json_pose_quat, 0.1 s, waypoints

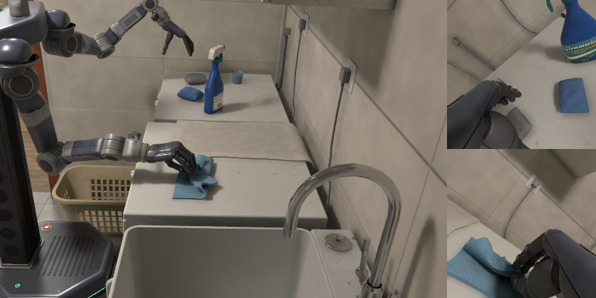R 595 -308 37, 71 -3 -71, 70 -4 71, 6, tips 15 34 123, 22 54 126, 4 57 125, -14 56 123, -30 57 111. L 515 446 178, 0 0 -100, -100 0 0, 96, tips 15 12 123, 21 -106 124, 4 -106 125, -13 -107 122, -28 -104 102. Camera 620 -1495 744, 6 88 -47, 100 -4 5
{"right": {"position": [0.595, -0.308, 0.037], "rotation": [0.276, 0.672, 0.634, 0.266], "gripper": 0.006, "thumb": [0.015, 0.034, 0.123], "index": [0.022, 0.054, 0.126], "middle": [0.004, 0.057, 0.125], "ring": [-0.014, 0.056, 0.123], "little": [-0.030, 0.057, 0.111]}, "left": {"position": [0.515, 0.446, 0.178], "rotation": [0.001, 0.707, -0.707, -0.001], "gripper": 0.096, "thumb": [0.015, 0.012, 0.123], "index": [0.021, -0.106, 0.124], "middle": [0.004, -0.106, 0.125], "ring": [-0.013, -0.107, 0.122], "little": [-0.028, -0.104, 0.102]}}

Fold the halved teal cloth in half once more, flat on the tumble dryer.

{"right": {"position": [0.595, -0.308, 0.038], "rotation": [0.272, 0.672, 0.636, 0.263], "gripper": 0.049, "thumb": [0.015, 0.012, 0.124], "index": [0.021, 0.079, 0.125], "middle": [0.004, 0.076, 0.125], "ring": [-0.014, 0.077, 0.123], "little": [-0.028, 0.080, 0.110]}, "left": {"rotation": [0.000, 0.707, -0.707, -0.001]}}
